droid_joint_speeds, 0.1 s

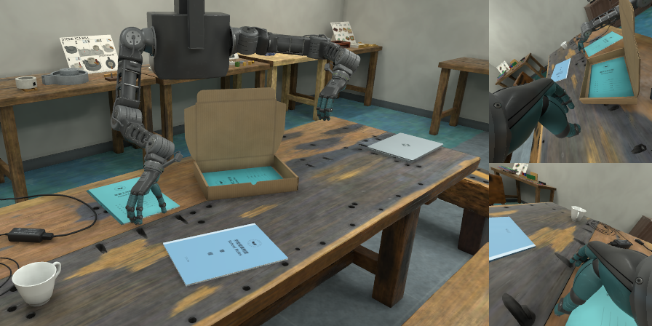R joints 27 13 -18 71 -15 -67 81, 682 -299 24, 28 11 -95, 54 -84 6, 90, tips 15 -6 124, 21 99 126, 4 100 126, -12 100 121. L joints 68 78 -68 95 113 -64 -48, 517 394 252, -1 0 -100, -53 85 0, 34, tips 15 -22 125, 21 -71 126, 4 -71 125, -13 -72 121. Torso joints 338. Base. Camera 1940 -470 711, -87 33 -38, 35 94 3

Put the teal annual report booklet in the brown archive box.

[-0.05, -0.01, 0.00, -0.04, -0.03, 0.07, 0.04, 0.06, 0.000, 0.000, 0.000, 0.000, 0.000, 0.000, 0.000, 0.000, 0.000, 0.000, 0.000, 0.000, 0.00, 0.00, 0.00, 0.00, 0.00, 0.00, 0.00, 0.65, 0.000, 0.000, 0.000, 0.000, 0.000, 0.000, 0.000, 0.000, 0.000, 0.000, 0.000, 0.000, 0.000, 0.000, 0.000, 0.00]
